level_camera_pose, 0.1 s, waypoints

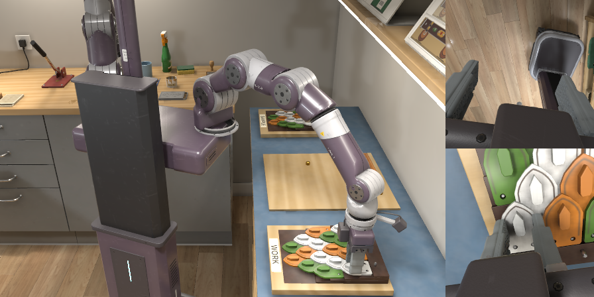R 299 789 860, 0 100 0, 4 0 100, 30. L -439 586 1733, 0 100 0, 92 0 -39, 94. Base. Camera 849, -1 47 88, 100 3 0
R575697465500600500504500600030 L390646683500600500592500461094 B500500500

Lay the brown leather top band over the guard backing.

R575694465500600501503499600030 L390647683 B500500501
